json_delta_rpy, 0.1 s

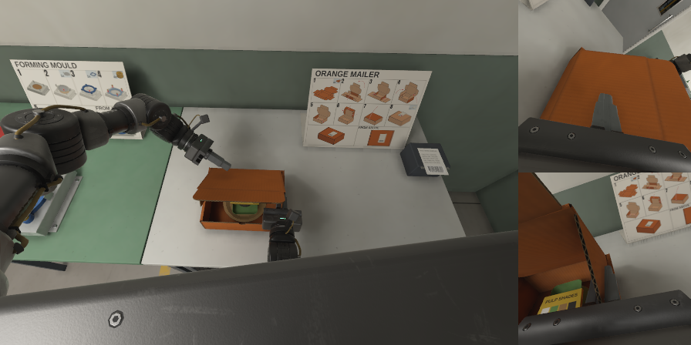R 413 -117 114, 95 -17 -24, -19 -98 -4, 3. L 504 47 173, -45 -76 -47, -82 14 56, 0. Base. Head -7 60. Camera 116 -10 791, 49 -6 -87, -12 -99 0

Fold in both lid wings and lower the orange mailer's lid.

{"right": {"grip": 0.03}, "left": {"position": {"x": -4.4, "y": -4.0, "z": -4.3}, "rotation": {"roll": -0.2, "pitch": -0.3, "yaw": 0.1}, "grip": 0.02}}
